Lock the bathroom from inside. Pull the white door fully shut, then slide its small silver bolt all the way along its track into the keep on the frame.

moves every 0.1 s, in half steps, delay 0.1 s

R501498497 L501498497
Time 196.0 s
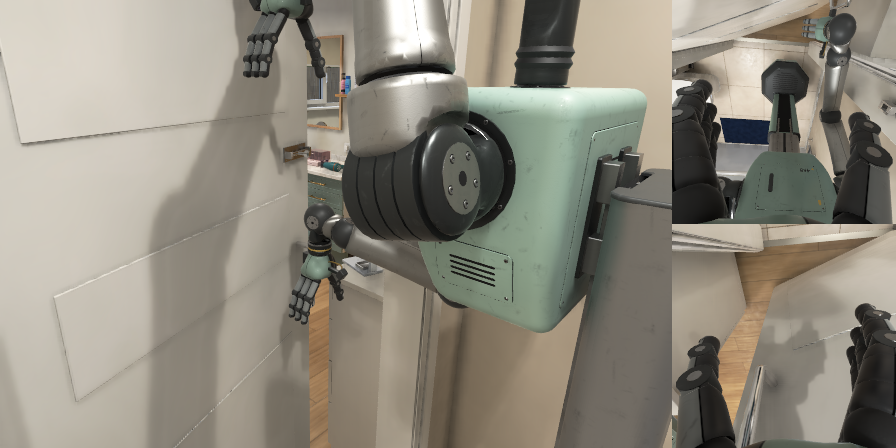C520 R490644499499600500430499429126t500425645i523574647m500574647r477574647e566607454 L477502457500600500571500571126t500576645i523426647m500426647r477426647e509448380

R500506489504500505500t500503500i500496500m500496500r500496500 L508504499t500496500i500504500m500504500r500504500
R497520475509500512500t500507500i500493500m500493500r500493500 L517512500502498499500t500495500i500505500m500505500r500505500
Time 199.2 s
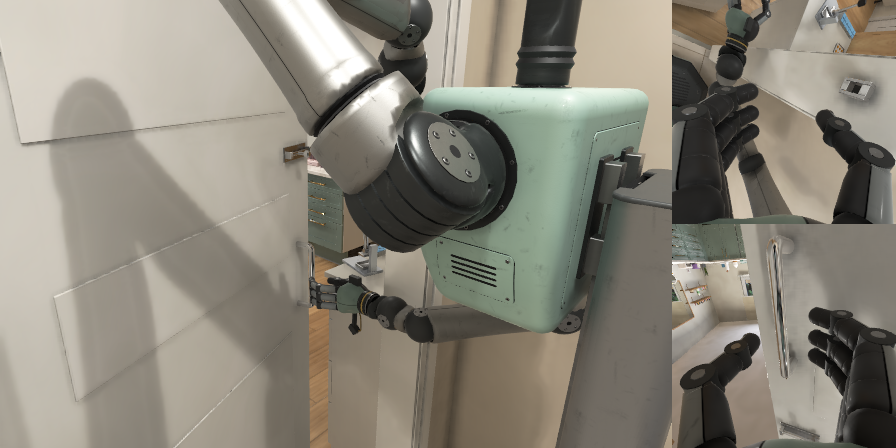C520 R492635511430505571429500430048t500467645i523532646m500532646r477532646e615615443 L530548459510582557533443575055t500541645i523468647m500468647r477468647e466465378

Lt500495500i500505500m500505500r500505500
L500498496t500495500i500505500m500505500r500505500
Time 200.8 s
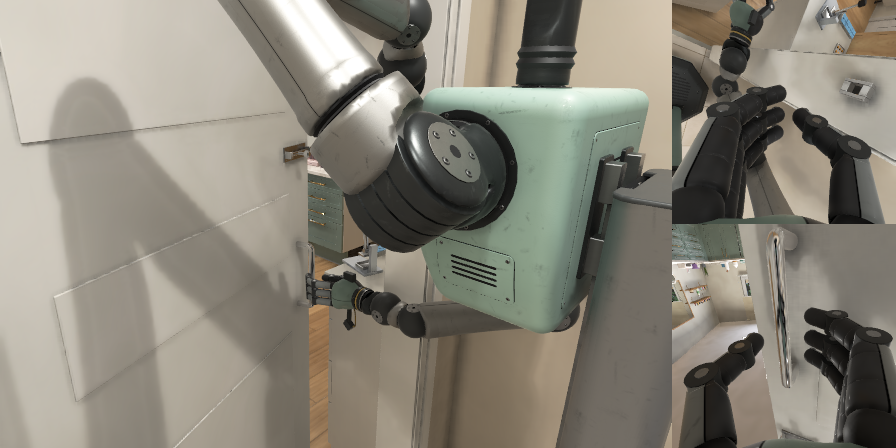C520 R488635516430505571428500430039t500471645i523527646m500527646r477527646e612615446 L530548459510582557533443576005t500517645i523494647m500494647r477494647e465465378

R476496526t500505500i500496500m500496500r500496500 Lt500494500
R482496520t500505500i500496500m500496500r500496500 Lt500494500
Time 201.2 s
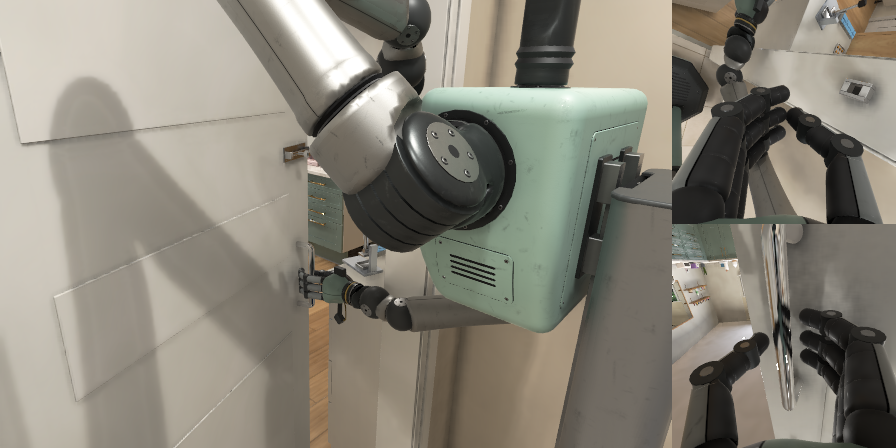C520 R483634522430505571429500430029t500477645i523522646m500523646r477523646e605615450 L530548459510582557533443576000t500511645i523496647m500495647r477496647e465465378

Rt500505500i500496500m500496500r500496500 Lt500493497i500504498m500505498r500503498
Rt500505500i500496500m500496500r500496500 Lt500494497i500503499m500505498
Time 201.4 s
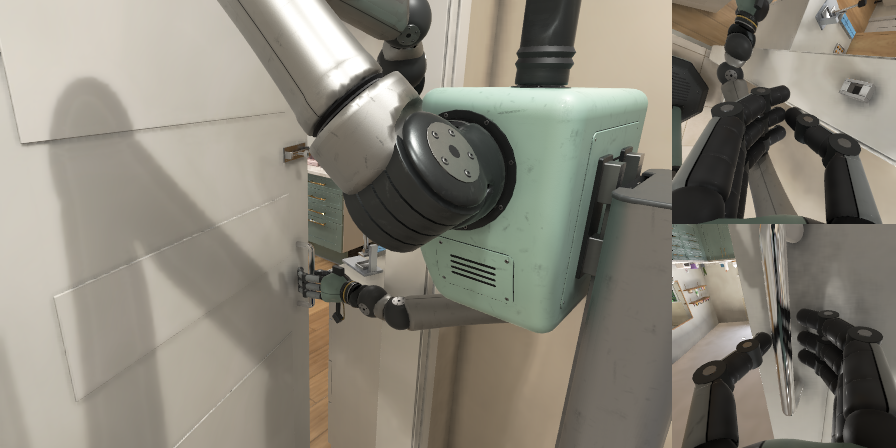C520 R482634523430505571429500430023t500480645i523520646m500520646r477520646e604615450 L530548459510582557533443576000t500510645i523497646m500495647r477496646e466465378

Rt500505500i500496500m500496500r500496500 Lt500497499i500501500m500503499r500501500
Rt500505500i500496500m500496500r500496500 Li500499500
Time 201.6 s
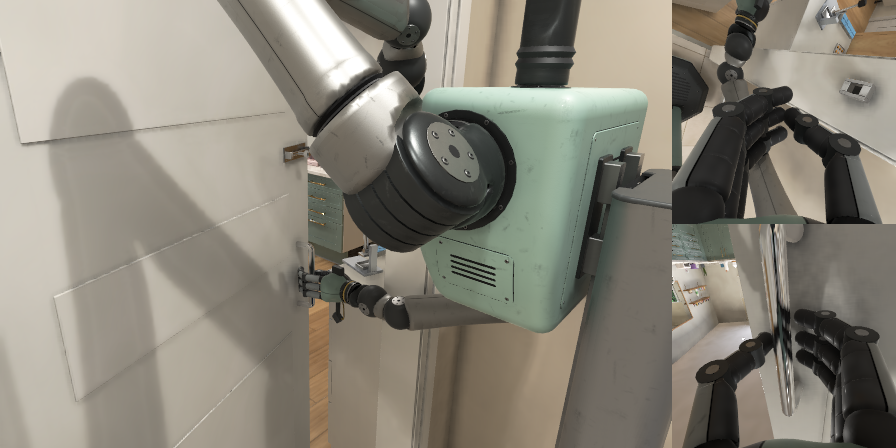C520 R482634523430505571429500430018t500482645i523518646m500518646r477518646e604615450 L530548459510582557533443576000t500508645i523499646m500495647r477498645e466465378

Rt500505500i500496500m500496500r500496500
Rt500505500i500496500m500496500r500496500
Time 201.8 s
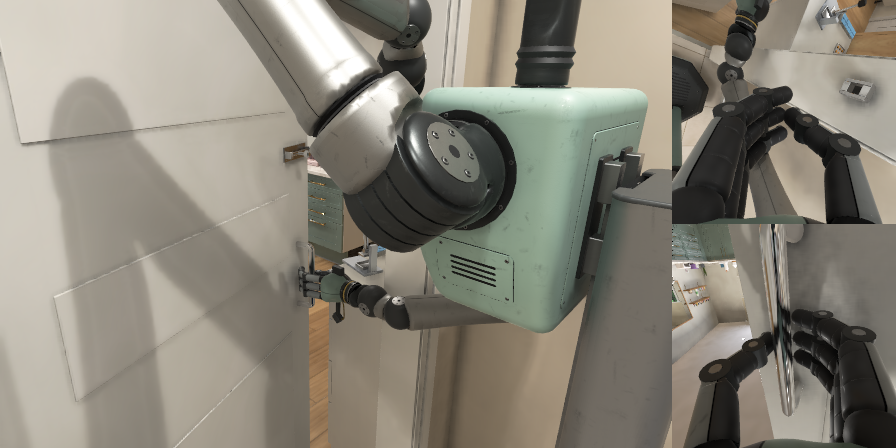C520 R482634523430505571429500430013t500485645i523515646m500516646r477516646e604615450 L530548459510582557533443576000t500509645i523498646m500494647r477498646e466465378

Rt500505500i500496500m500496500r500496500
Rt500505500i500496500m500496500r500496500
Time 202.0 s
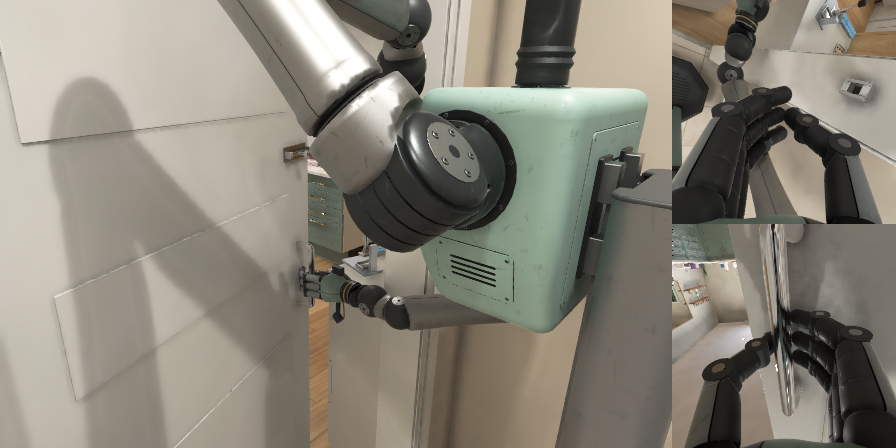C520 R482634523430505571429500430008t500488645i523513646m500513646r477513646e604615450 L530548459510582557533443576000t500509645i523498646m500494647r477498646e465465378

Rt500505500i500496500m500496500r500496500
Rt500505500i500496500m500496500r500496500
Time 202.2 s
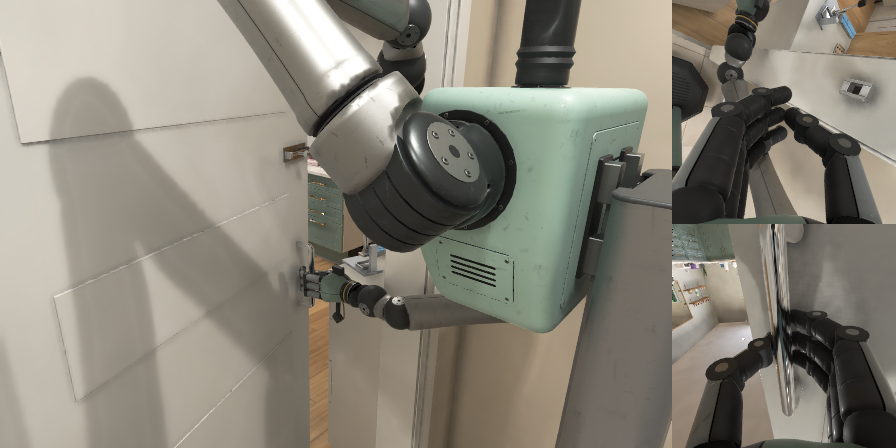C520 R482634523430505571429500430005t500490645i523511646m500512646r477512646e604615450 L530548459510582557533443576000t500509645i523498646m500494647r477498646e465465378

Rt500500499i500495500m500495500r500496500
R504498494t500499499i500495500m500495500r500495500
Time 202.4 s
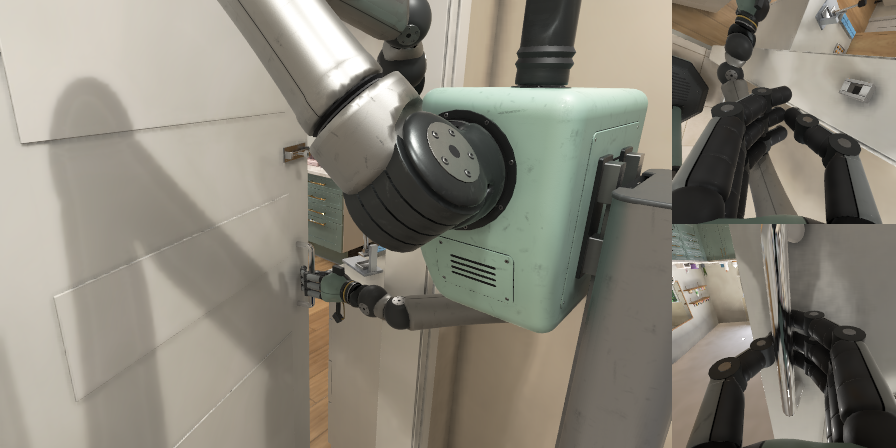C520 R482634523430505571429500430000t500492646i523509646m500509646r477509646e604615450 L530548459510582557533443576000t500509645i523498646m500494647r477498646e465465378

R509498490t500503499i500501500m500500499r500501500
R519498487t500509497i500499499m500498499r500498499
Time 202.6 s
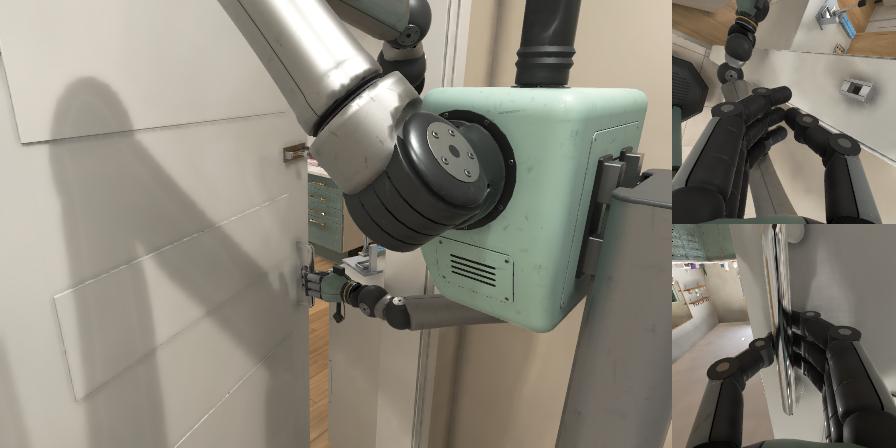C520 R482634522430505571429500430000t500490645i523506647m500507647r477506647e605615450 L530548459510582557533443576000t500509645i523498646m500494647r477498646e465465378

R529498481t500517492i500494496m500495497r500495497
R540500470t500523487i500488494m500489495r500490495
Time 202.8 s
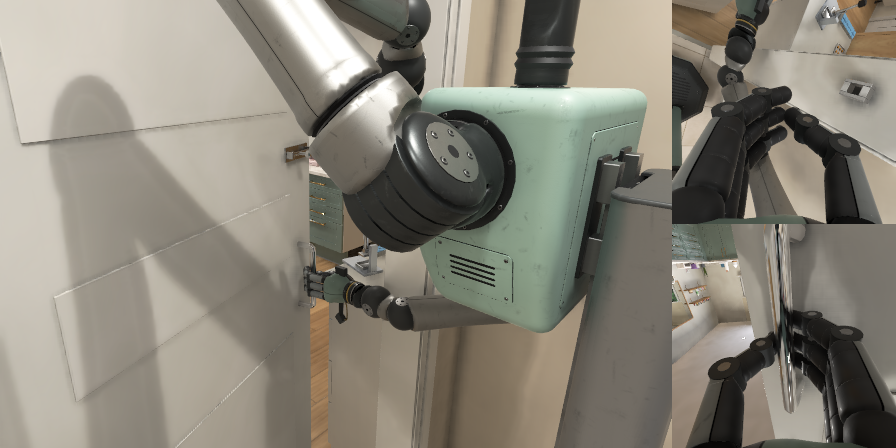C520 R485634521430505571429500430000t500492645i523508647m500508646r477507646e606615450 L530548459510582557533443576000t500509645i523498646m500494647r477498646e465465378

R547498461t500521488i500488494
R555498454t500519489m500490495r500494497
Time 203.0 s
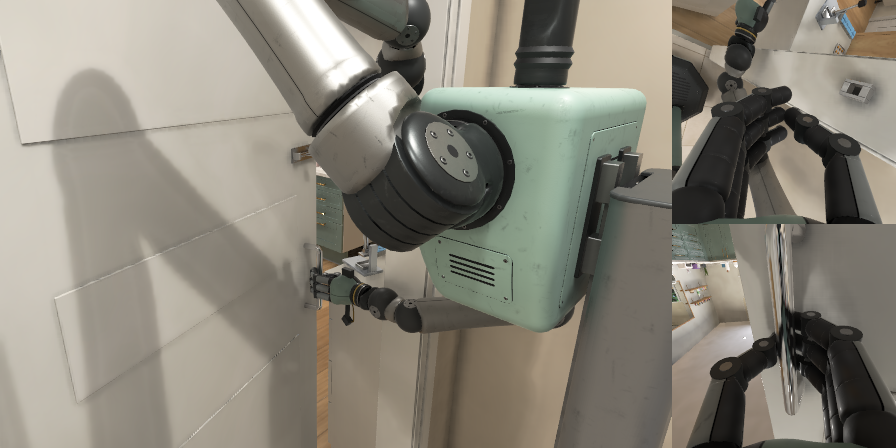C520 R489634519430505571428500430000t500495644i523504645m500508646r477502644e611615448 L530548459510582557533443576000t500509645i523498646m500494647r477498646e465465378

R563498445503502501500i500496498
R567498439t500517490i500501501
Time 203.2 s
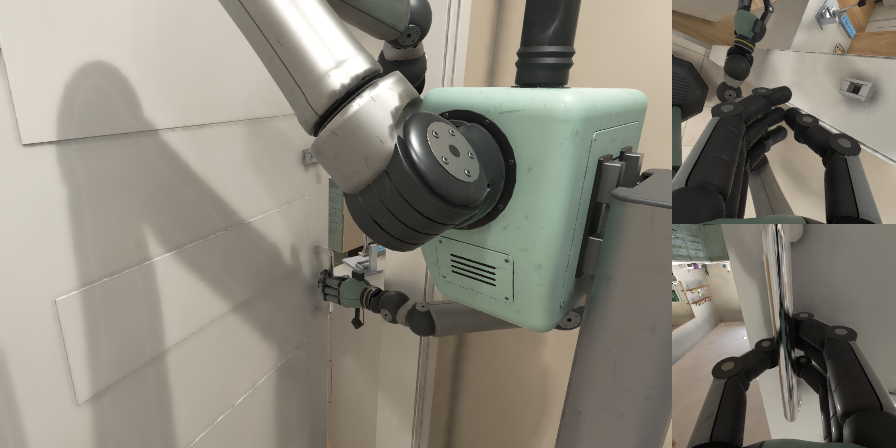C520 R496634514430505572428500430000t500498643i523499642m500510646r477499642e617614446 L530548459510582557533443576000t500509645i523498646m500494647r477498646e466465378

R567498435m500487495
R568498430
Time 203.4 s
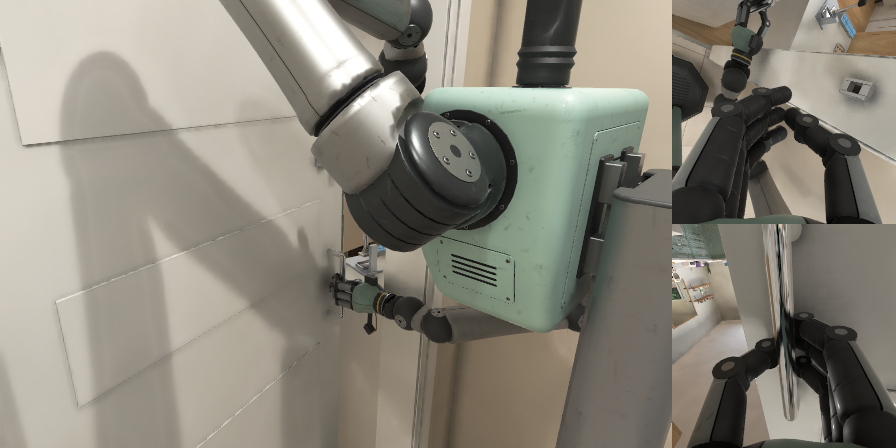C520 R504634508431505572428500431000t500498643i523499643m500510646r477498642e624613442 L530548459510582557533443576000t500509645i523498646m500494647r477498646e466465378

R567498426i500499500
R564498425i500497499r500499500
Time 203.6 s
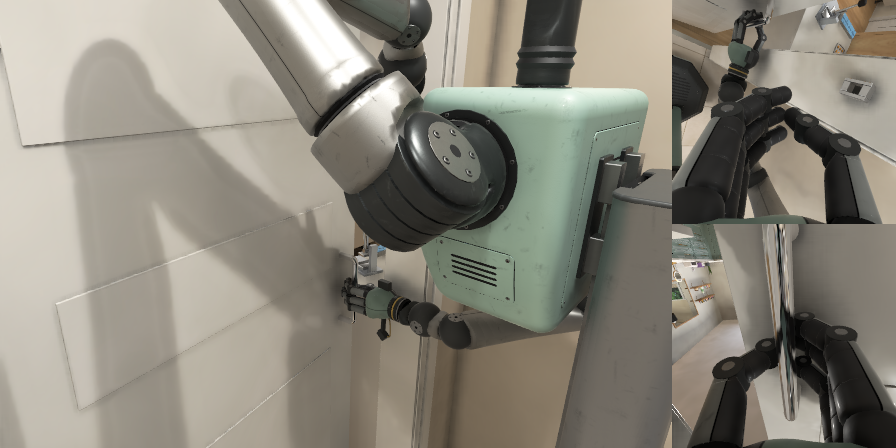C520 R512634501431505572428500431000t500498643i523500643m500510646r477498642e632611438 L530548459510582557533443576000t500509645i523498646m500494647r477498646e465465378

R560498427
R553498431
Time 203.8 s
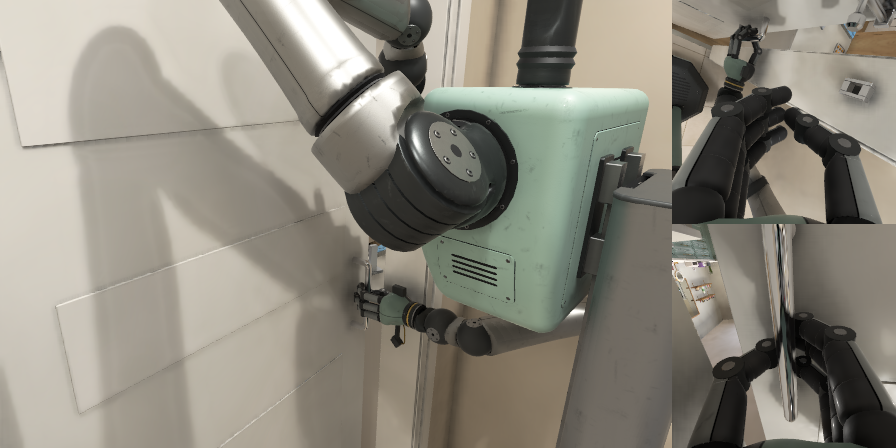C520 R517634496431505572428500431000t500498643i523499643m500510647r477498642e639608434 L530548459510582557533443576000t500509645i523498646m500494647r477498646e465465378

R543498437
R534498447
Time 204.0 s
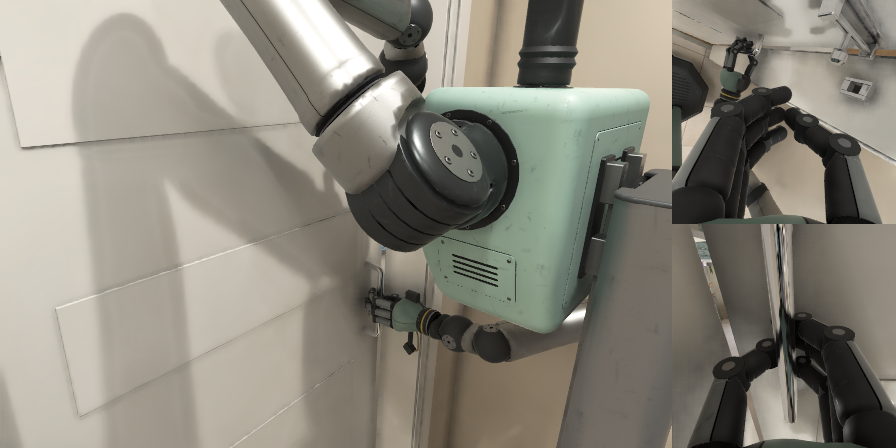C520 R525634487431505572428500431000t500499642i523497642m500510647r477498642e644605431 L530548459510582557533443576000t500509645i523498646m500494647r477498646e465465378

R529498457
R520498473m500486495
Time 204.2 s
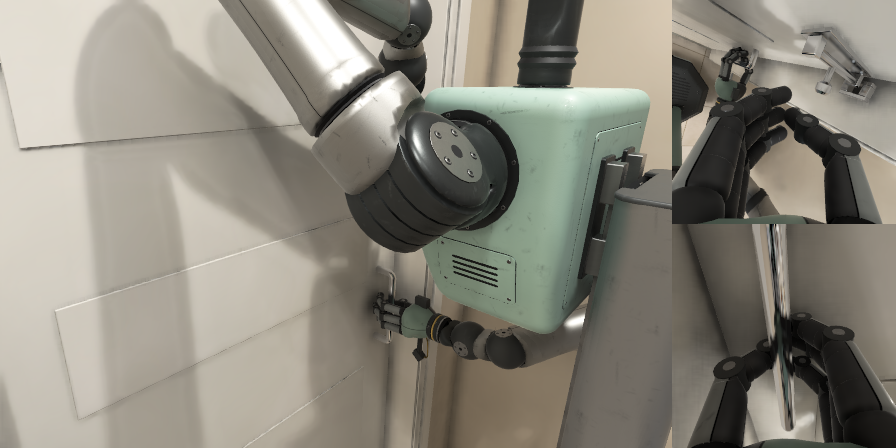C520 R529634482431505572428500431000t500499642i523497642m500510646r477498642e648603428 L530548459510582557533443575000t500509645i523498646m500494647r477498646e465465378

R513500482
R509500479498500501500
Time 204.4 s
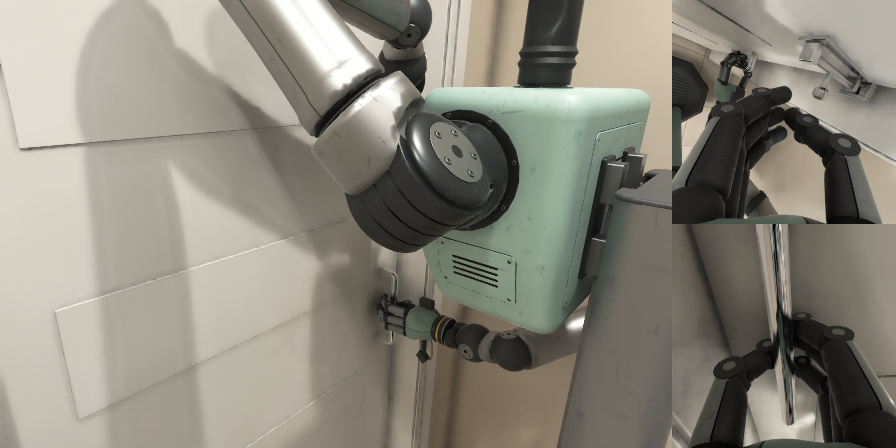C520 R530634481431504572428500431000t500499642i523497642m500511647r477498642e650601426 L530548459510582557533443576000t500509645i523498646m500494647r477498646e465465378

Lm500503499
Rt500516490
